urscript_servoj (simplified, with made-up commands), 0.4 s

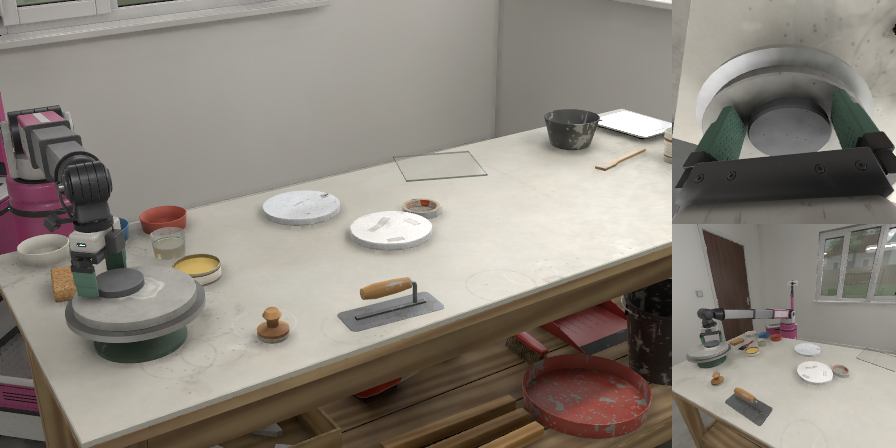R joints 51 100 254 262 0 -100 -51, 588 -814 115, 0 0 -100, 1 100 0, 94. Camera 1398 -2091 822, -25 88 -39, 97 26 -4
servoj([0.8976, 1.7423, 0.254, 0.262, 0.0002, -1.7466, -0.8872])
rq_move(0)

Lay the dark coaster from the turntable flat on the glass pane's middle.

servoj([0.8981, 1.7390, 0.254, 0.261, 0.0012, -1.7442, -0.8875])
rq_move(109)
